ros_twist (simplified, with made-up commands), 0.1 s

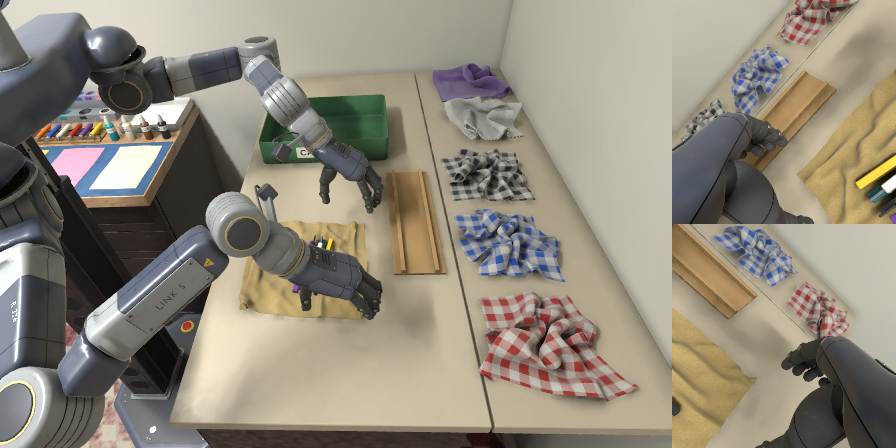R 552 -244 86, 0 0 -100, 99 14 0, 86, tips 15 -4 124, 21 96 126, 4 98 125, -13 97 122, -28 92 108. L 564 8 77, -1 0 -100, -97 26 1, 81, tips 15 0 124, 21 -95 127, 4 -98 125, -12 -98 121, -28 -99 105. Base. Camera 602 -637 641, -7 71 -70, 100 4 -7

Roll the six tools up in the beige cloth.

right_twist: {linear: {x: 0.007, y: 0.014, z: -0.014}, angular: {x: 0.00, y: 0.00, z: 0.03}}
right_gripper: {position: 0.067}
right_thumb: {thumb_x: 0.001, thumb_y: 0.047, thumb_z: 0.000}
right_index: {index_x: -0.001, index_y: -0.033, index_z: 0.000}
right_middle: {middle_x: 0.000, middle_y: -0.047, middle_z: 0.000}
right_ring: {ring_x: -0.001, ring_y: -0.049, ring_z: 0.000}
right_little: {little_x: -0.001, little_y: -0.059, little_z: -0.003}
left_twist: {linear: {x: 0.004, y: -0.002, z: -0.011}, angular: {x: 0.00, y: 0.00, z: 0.00}}
left_gripper: {position: 0.065}
left_thumb: {thumb_x: 0.000, thumb_y: -0.054, thumb_z: -0.001}
left_index: {index_x: -0.002, index_y: 0.042, index_z: 0.003}
left_middle: {middle_x: 0.000, middle_y: 0.046, middle_z: 0.000}
left_ring: {ring_x: 0.000, ring_y: 0.047, ring_z: 0.000}
left_little: {little_x: 0.004, little_y: 0.040, little_z: 0.010}
cmd_vel: {linear: {x: 0.000, y: 0.000}, angular: {z: 0.00}}
